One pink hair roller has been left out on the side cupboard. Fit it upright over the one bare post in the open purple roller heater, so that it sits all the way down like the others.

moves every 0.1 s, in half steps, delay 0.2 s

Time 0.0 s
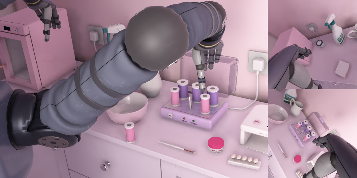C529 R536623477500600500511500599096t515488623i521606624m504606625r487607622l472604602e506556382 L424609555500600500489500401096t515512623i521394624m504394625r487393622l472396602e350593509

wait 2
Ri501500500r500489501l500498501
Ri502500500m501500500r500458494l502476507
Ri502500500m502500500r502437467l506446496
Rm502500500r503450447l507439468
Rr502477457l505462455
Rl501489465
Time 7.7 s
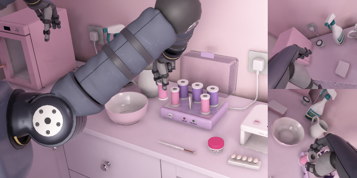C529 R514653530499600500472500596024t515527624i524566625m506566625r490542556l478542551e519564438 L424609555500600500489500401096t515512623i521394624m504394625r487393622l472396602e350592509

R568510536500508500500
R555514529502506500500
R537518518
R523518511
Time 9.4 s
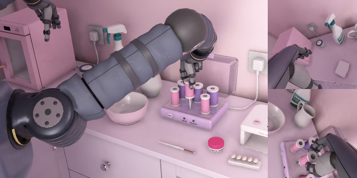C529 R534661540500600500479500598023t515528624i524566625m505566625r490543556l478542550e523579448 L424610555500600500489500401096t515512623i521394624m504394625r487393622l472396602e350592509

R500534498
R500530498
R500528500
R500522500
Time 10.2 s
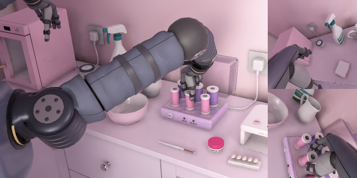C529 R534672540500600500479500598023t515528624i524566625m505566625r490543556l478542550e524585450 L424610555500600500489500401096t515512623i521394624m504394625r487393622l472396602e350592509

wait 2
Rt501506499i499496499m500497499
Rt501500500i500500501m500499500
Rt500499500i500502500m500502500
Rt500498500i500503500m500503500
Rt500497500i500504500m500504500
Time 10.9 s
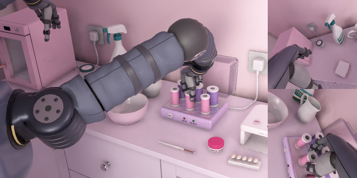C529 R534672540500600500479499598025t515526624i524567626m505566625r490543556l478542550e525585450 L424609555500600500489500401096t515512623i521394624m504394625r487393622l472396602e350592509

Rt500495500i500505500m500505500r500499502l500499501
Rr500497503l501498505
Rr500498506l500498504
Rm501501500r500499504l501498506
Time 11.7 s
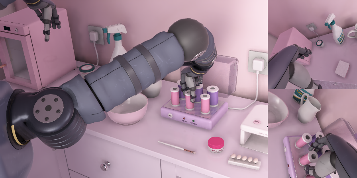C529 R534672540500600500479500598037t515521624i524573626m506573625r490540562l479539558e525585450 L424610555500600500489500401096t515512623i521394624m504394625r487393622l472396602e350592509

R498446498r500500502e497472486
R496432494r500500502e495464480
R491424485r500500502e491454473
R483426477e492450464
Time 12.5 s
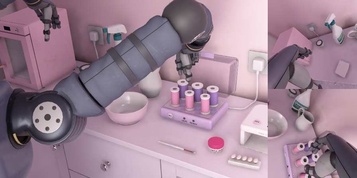C529 R530648534500600501479499598037t515521624i524573626m506573625r490540566l479539559e522571441 L424609555500600500489500401096t515512623i521394624m504394625r487393622l472396602e350592509

R493492490e497492490
hold
hold
hold
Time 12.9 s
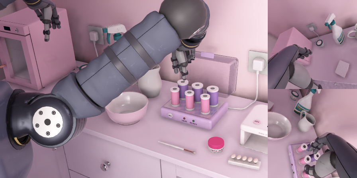C529 R527645530500600500479500598037t515521624i524573626m506573625r490540566l479539559e521566435 L424610555500600500489500401096t515512623i521394624m504394625r487393622l472396602e350592509

R500500500
hold
hold
hold
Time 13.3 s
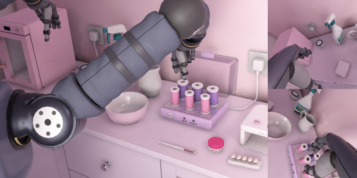C529 R527645530500600500479500598037t515521624i524573626m506573625r490540566l479539559e521566435 L424609555500600500489500401096t515512623i521394624m504394625r487393622l472396602e350593509

hold
hold
hold
hold
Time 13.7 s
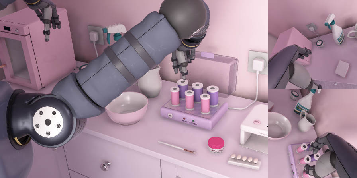C529 R527645530500600500479500598037t515521624i524573626m506573625r490540566l479539559e521566435 L424610555500600500489500401096t515512623i521394624m504394625r487393622l472396602e350593509

done
